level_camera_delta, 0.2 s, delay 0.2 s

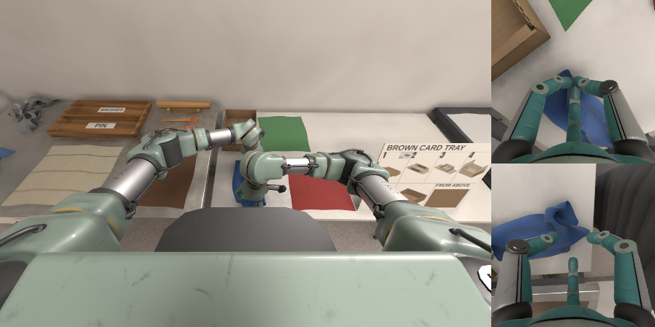R 28 607 228, -1 100 -1, -59 -1 -81, 50, tips 0 -33 147, 28 17 147, -28 16 146. L 41 659 442, 14 98 14, 99 -13 -8, 0, tips 0 8 145, 6 -6 145, -5 0 142. Base. Head 0 57. Camera 1494, 0 84 54, 100 0 0

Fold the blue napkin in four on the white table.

R492520490501465499478t500508498i492496498m507496498 L500500500500500500527t500477484i472519473m526512478 B500500500
